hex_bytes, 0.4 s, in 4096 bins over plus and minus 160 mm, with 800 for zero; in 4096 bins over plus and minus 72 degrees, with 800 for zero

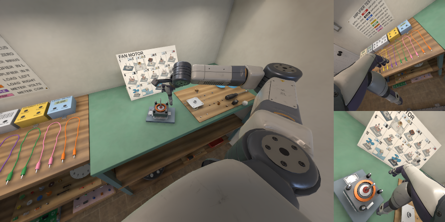R 2 402 492, -2 100 4, -35 -5 94, 96, tips 15 -11 123, 24 104 125, 6 105 125, -10 41 66, -21 39 59. L -518 226 -49, 0 100 0, 59 0 -81, 96, tips 15 12 123, 21 -106 124, 4 -106 125, -13 -107 122, -28 -104 102. Base. Camera 530, 0 73 69, 100 0 0

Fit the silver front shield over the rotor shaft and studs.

6728017488127F97E3000800800800800800800800800800800800800800800800800800800800800800000800800800800800800800800800800800800800800800800800800
